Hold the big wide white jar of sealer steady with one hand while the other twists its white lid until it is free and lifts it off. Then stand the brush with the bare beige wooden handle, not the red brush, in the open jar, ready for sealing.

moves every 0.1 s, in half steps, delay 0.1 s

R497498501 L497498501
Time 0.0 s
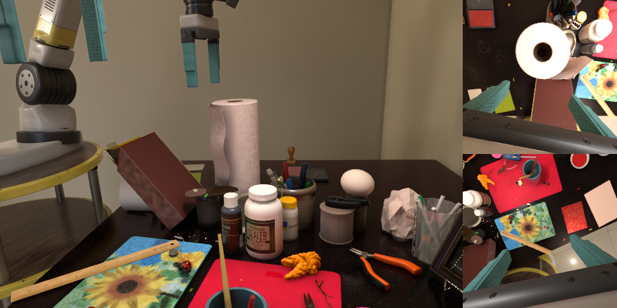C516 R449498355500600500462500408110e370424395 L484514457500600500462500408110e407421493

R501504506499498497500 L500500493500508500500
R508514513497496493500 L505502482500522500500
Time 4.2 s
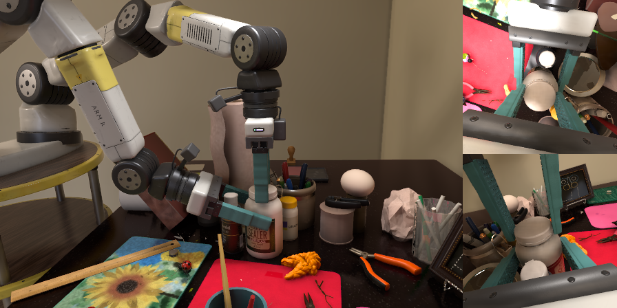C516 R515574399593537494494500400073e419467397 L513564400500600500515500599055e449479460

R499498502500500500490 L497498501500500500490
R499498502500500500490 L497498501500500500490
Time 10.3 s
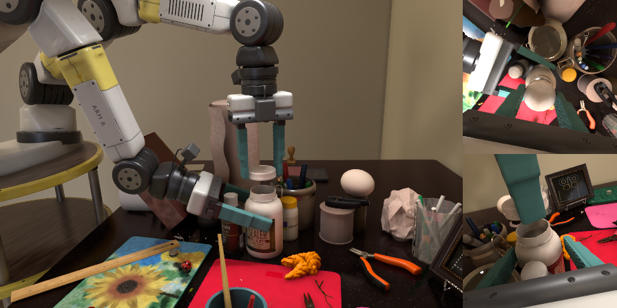C516 R516574400593537494494500400086e419467397 L513554400500600500598500519055e436472444

R489488502
R482480502501500503500
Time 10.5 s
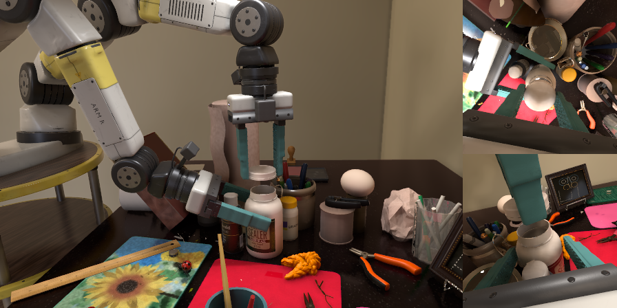C516 R515573400592538494494500400086e418467398 L513554400500600500598500519055e436472444

R474472502501500506500
R467462502500500507500
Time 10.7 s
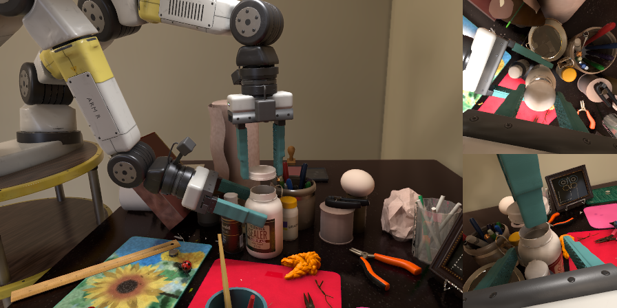C516 R513571400592539494494500400086e417464398 L513554400500600500598500519055e436472444

R462456504500500507500 L496496502
R459454504501500510500 L489488505
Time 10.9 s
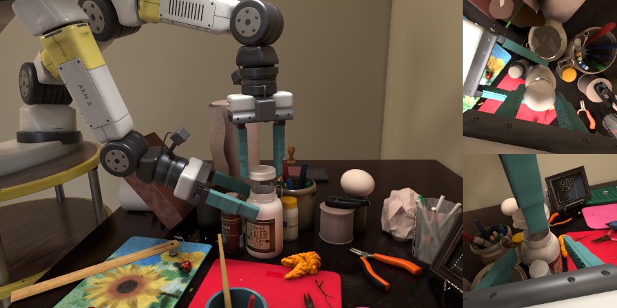C516 R509567400591542494494500400086e414459398 L513554400500600500598500519055e436472444

R458452501498500511500 L479476510
R457452489495500511500 L463456519
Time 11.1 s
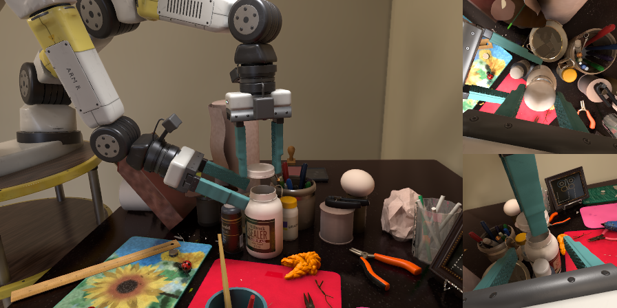C516 R504562400589545494494500400086e409452399 L511552401500600500598500519055e436470444

R460456476490500515500 L449438526
R467466459482496517500 L434420531
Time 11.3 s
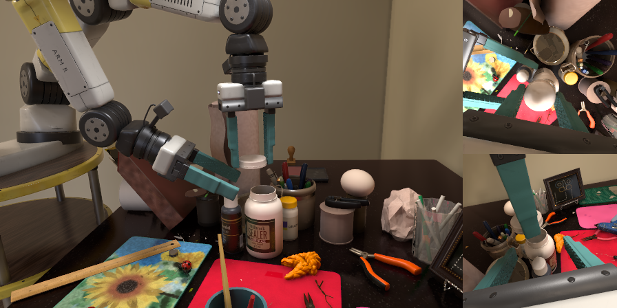C516 R500557398587549493494497400086e404445400 L507547403500600499598500519055e432463445

R475476443475494520500 L425410537
R482484433473494523500 L424408543
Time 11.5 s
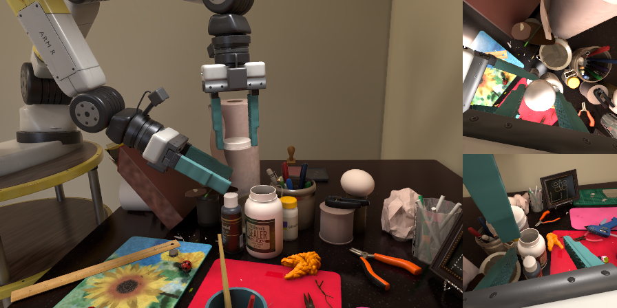C516 R496554393583554491496488401086e398440401 L499538406501600499598500519055e425452448

R487490432473494523500 L428414555502502501500
R490494428474492521500 L441428579502508501500
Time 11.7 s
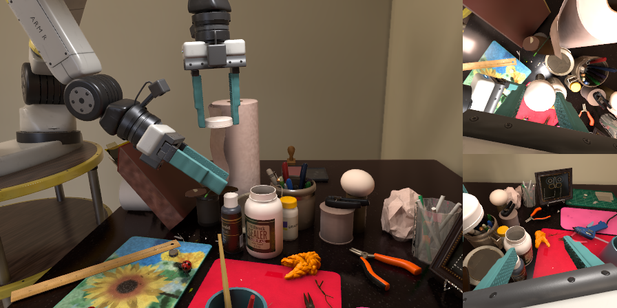C516 R495552385579560487500478402086e395436402 L491528411501600499598499519055e417441453

R490494428474490521460 L459446602502512501500
R488494427475490524460 L478470617502516501500
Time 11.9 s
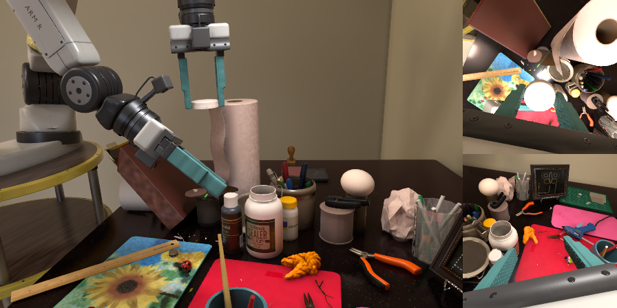C516 R494552377574565483506469405086e394435402 L485521421501600499599499515055e410432460

R489494430477488523460 L494488625502518501500
R490494428479488525460 L500496627502520501500
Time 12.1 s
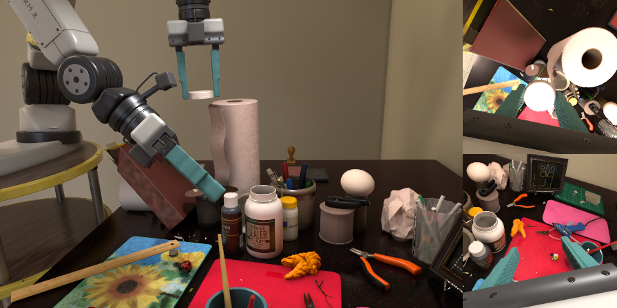C516 R493551369569570480513461409067e393435402 L484518434501600500600499508055e407426469

R488492427480488523477 L500498627502520501500
R487492432483486522500 L502498628502520501500
